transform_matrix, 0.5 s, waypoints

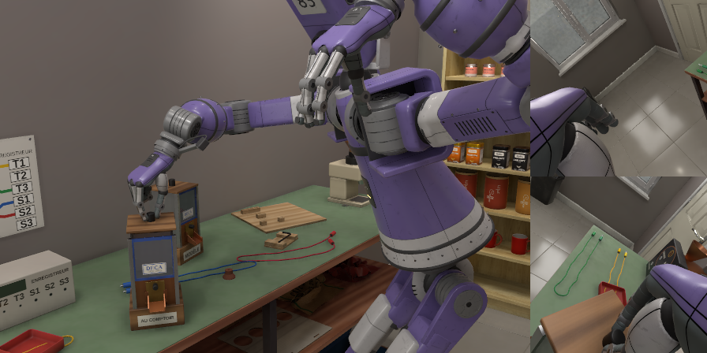R 541 -17 252, 2 0 -100, 79 61 2, 6, tips 16 32 124, 16 60 125, 7 45 63, -10 43 56. L 224 460 529, 0 0 -100, -82 -57 0, 96, tips 15 12 123, 21 -106 124, 4 -106 125, -13 -107 122. Base. Camera 379 1155 611, -8 -97 -23, -100 9 -2
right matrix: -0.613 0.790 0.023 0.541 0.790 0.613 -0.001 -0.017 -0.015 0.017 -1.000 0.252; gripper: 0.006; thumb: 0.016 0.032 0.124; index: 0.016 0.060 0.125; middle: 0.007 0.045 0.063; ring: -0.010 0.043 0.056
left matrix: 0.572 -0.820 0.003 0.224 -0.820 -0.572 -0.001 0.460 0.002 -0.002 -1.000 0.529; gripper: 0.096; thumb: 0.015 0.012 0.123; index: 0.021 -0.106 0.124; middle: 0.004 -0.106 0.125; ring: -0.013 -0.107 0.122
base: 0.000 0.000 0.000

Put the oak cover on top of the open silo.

right matrix: -0.612 0.790 0.022 0.541 0.791 0.612 -0.001 -0.017 -0.014 0.017 -1.000 0.241; gripper: 0.000; thumb: 0.018 0.048 0.119; index: 0.018 0.044 0.120; middle: 0.007 0.045 0.062
left matrix: 0.572 -0.820 0.002 0.224 -0.820 -0.572 -0.001 0.460 0.002 -0.002 -1.000 0.529
